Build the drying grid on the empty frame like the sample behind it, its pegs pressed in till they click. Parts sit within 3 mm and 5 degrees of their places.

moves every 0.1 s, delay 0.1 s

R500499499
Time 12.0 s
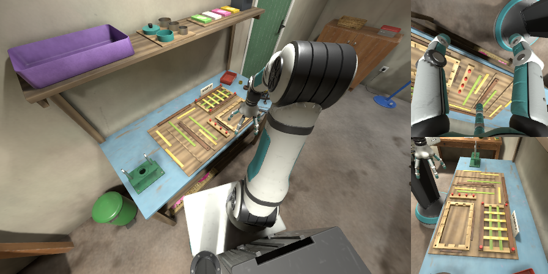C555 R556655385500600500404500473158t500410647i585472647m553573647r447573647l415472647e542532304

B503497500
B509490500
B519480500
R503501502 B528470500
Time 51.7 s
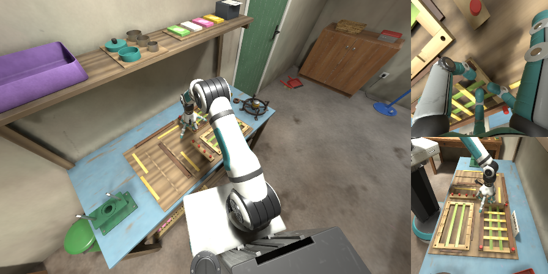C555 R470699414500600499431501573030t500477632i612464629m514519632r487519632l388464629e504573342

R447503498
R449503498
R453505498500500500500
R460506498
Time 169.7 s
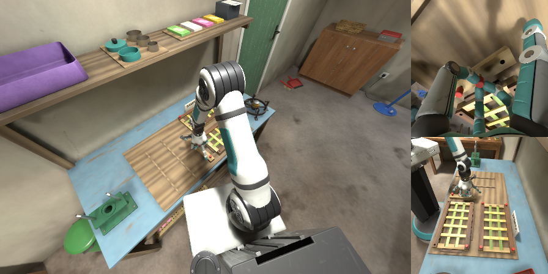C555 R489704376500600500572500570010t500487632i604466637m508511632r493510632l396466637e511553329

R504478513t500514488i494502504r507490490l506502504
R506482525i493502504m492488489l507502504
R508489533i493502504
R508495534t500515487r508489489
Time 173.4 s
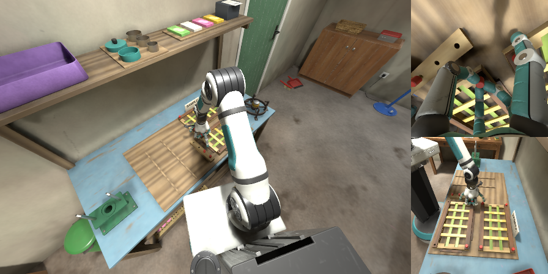C555 R493705398500600500572500570010t500487632i588471645m508511632r493510632l411471645e514562338

R501508499
R501510498
R501510498t500517486m490486487
hold
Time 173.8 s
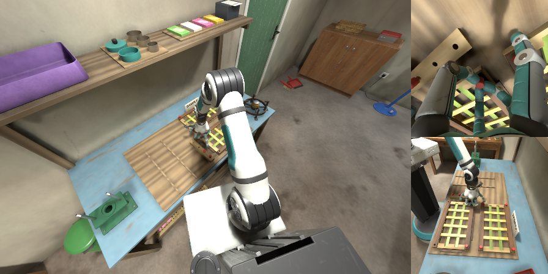C555 R493706399499600501572500570011t500487631i588471645m508511631r492510631l411471645e513563339

hold
R502504497
R502499497t500513490m492489491r508490491
R502499498t500505497m497496497r503496497
R502499498t500500499m500500499r500500499
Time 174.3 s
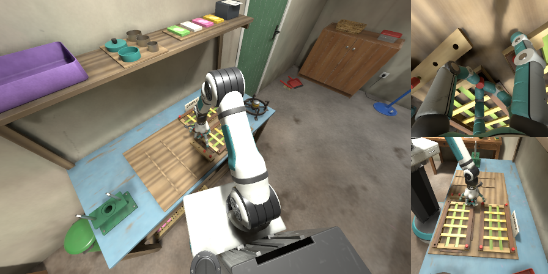C555 R493705398500600500572500570011t500487631i588471645m508511632r493510631l411471645e514562338

Rt500499500r500501500
Rt500499500m500501500r499501500
Rt500499500m500501500
Rt500496500i502499499m502503500r497503500l498500499
Rt500495500m502504500r497504500
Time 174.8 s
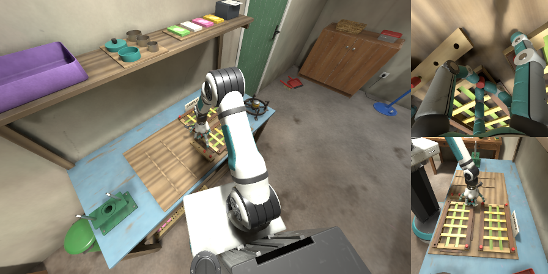C555 R493705398500600500572500570015t500485631i589471645m509513632r492512631l411471645e514562338

Rt500497500m502504500r498503500
Ri508498496m501502500r498502500l492497496
R501497499t500499501i513496493r499502501l488496493
R501489499i513496492m501500501r499502501l487496492
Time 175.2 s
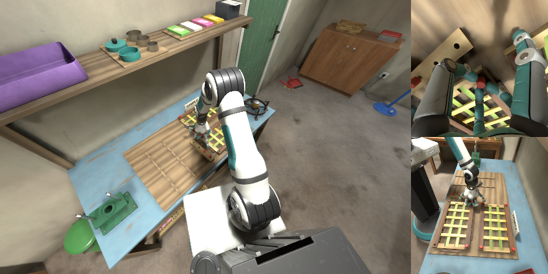C555 R493705398500600500572500570023t500481631i594470643m511517632r489515631l406469642e514562338

R501481495t500499501i512496491l488496492
R504480480i511496491l491497493
R507485463t500499500l492497494
R508491454
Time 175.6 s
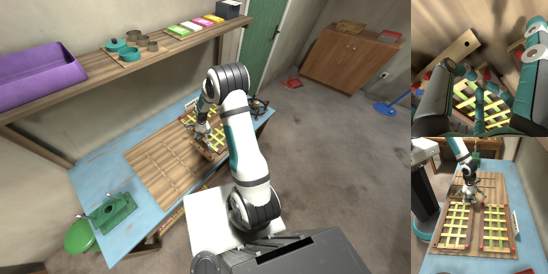C555 R494699392500600500572500570025t500480632i609464632m512517633r488517632l392465633e515557334

R508496452i502499498
R508500456l499500499
R507502463i501500499
R506503472
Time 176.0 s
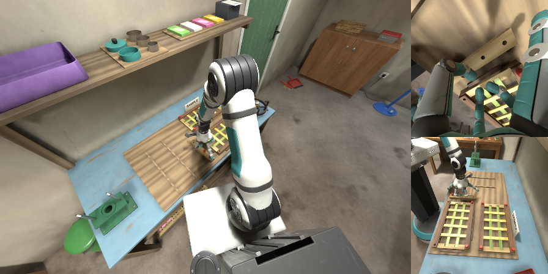C555 R497698374500600500572500570026t500479632i612463629m512517633r488517632l388464630e516548325

R504504479
R503503488
hold
hold
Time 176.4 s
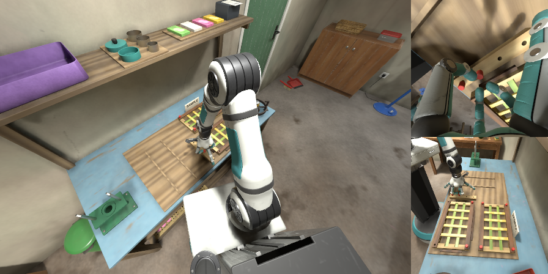C555 R498699366500600500572500570026t500479632i613463629m512517633r488517632l388464630e516546323

hold
R501506500
R501513500
R501516499
R501512499
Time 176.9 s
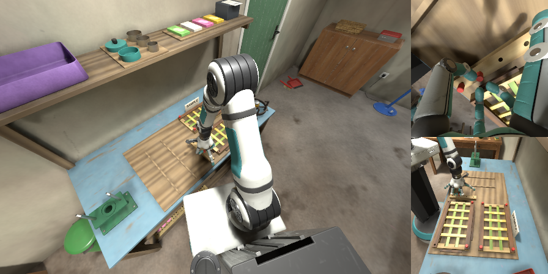C555 R498702367500600500572500570026t500479632i613463629m512517633r488517632l388464630e515548325

R501506499
hold
hold
Rt500501500m499499500r501499500
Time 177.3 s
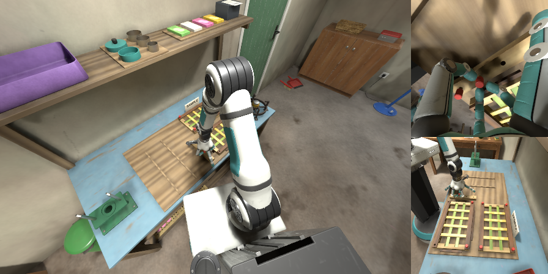C555 R498705366500600500572500570026t500479632i613463629m512517633r488517632l388464630e514550327

Rt500505500m497496500r502496500
hold
Rt500505500m497496500r503496500
Rt500505500m497496500r503496500
Rt500505500m497496500r503496500
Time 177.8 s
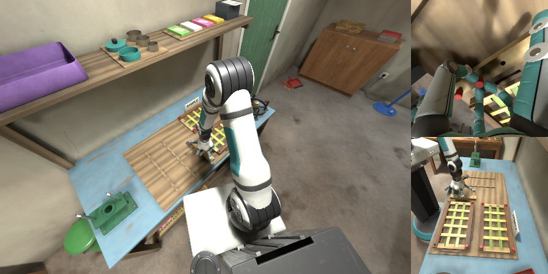C555 R498705366500600500572500570016t500484632i613463629m510513633r490513632l388464630e514550327

Rt500500499m499499499r501500500
Rt500506494i497501503m496494494r504495495l502501502
Rt500513488i495502504m492489488r508489489l506502505
Rt500518484i494502505m490486485r510486485
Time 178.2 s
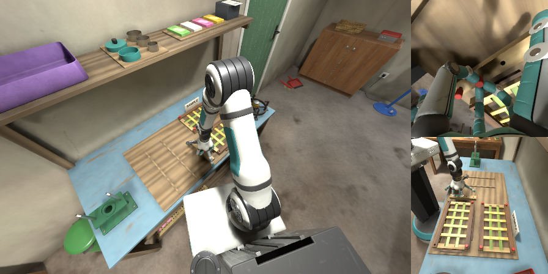C555 R498705366500600500572500570012t500486632i612464629m508511633r492511633l388464630e514550327

Rt500517486i494502505m490486487r509487487l506502505
R501496499i494502505l506502505
R501491499i494502505l506502504
R502483499i494502504r510486487l506502504
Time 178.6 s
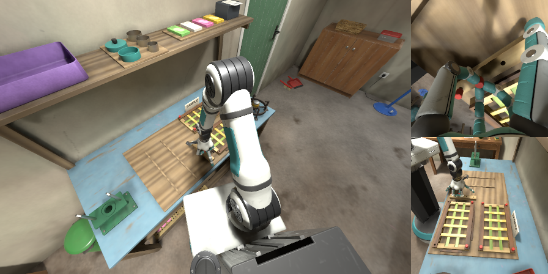C555 R498705366500600500572500570011t500487631i605466636m508511632r492511632l395466636e514550327

R505477499i494502504l507502504
R518477500i493502504l507502504
R532482501i493502504l507502504
R540490501i493502504l506502503
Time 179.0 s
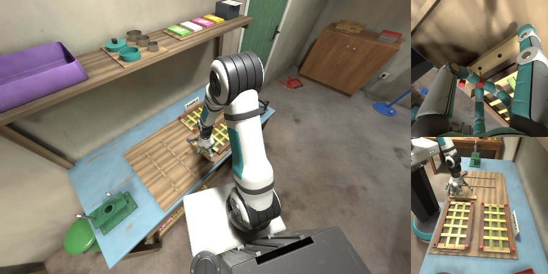C555 R501697366500600500572500570011t500487631i598468641m508511632r492511632l403469641e518544322

R540495501i494502503l506502503
R536499501
R529501501
R521504500
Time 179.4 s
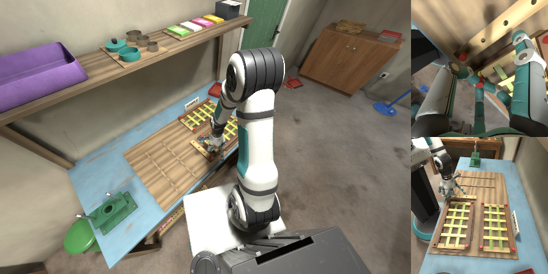C555 R517694367499600500572501570011t500487631i590471645m508511632r492511632l410471644e527542320

R515506500
R508504500
hold
hold
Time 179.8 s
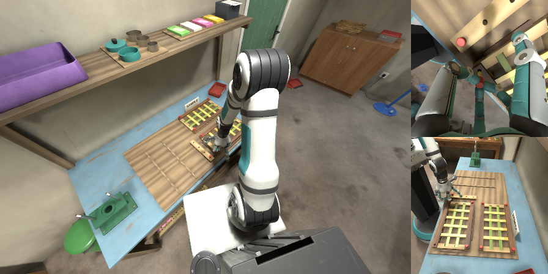C555 R523696367499600500572501570011t500487631i590471645m508511632r492511632l411471645e530543322

hold
R501499499
R501501499
R501503498
